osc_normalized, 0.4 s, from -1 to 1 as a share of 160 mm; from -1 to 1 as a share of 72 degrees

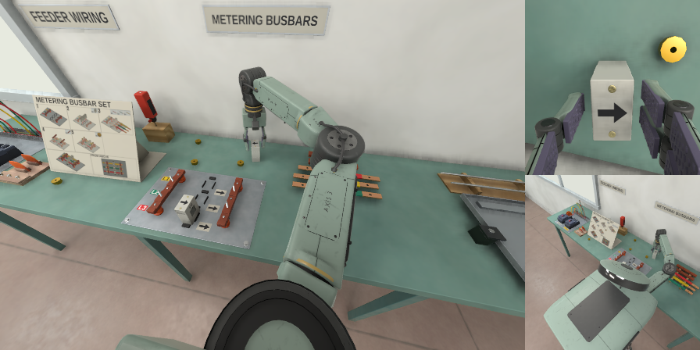R 827 174 73, 0 0 -100, -30 95 0, 53. Base. Head 12 45. Camera 236 17 500, 69 15 -71, 21 -98 0

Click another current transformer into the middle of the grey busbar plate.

[0.000, 0.000, 0.000, 0.000, 0.000, 0.000, 0.67, 0.000, 0.000, 0.000, 0.000, 0.000]
